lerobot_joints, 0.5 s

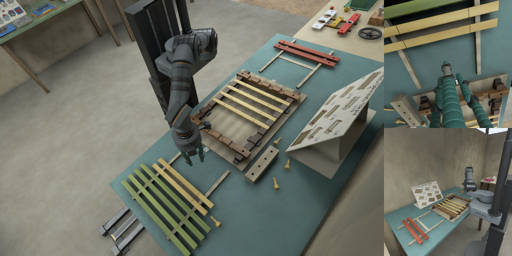R joints -15 71 55 64 -20 73 -17, 475 -352 61, -1 1 -100, -87 -50 0, 42. Torso joints 759. Base. Camera 898 -584 869, -53 33 -78, 70 69 -18
{"j1.pos": -14.8, "j2.pos": 71.0, "j3.pos": 55.1, "j4.pos": 63.8, "j5.pos": -20.2, "j6.pos": 73.0, "j7.pos": -16.5, "grip.pos": 33, "t1.pos": 759.0, "forward.pos": 0.0, "left.pos": 0.0, "turn_left.pos": 0.0}

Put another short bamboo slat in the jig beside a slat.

{"j1.pos": -1.2, "j2.pos": 59.3, "j3.pos": 63.9, "j4.pos": 51.2, "j5.pos": -21.4, "j6.pos": 77.0, "j7.pos": -19.9, "grip.pos": 33, "t1.pos": 758.6, "forward.pos": 0.0, "left.pos": -0.1, "turn_left.pos": 0.0}
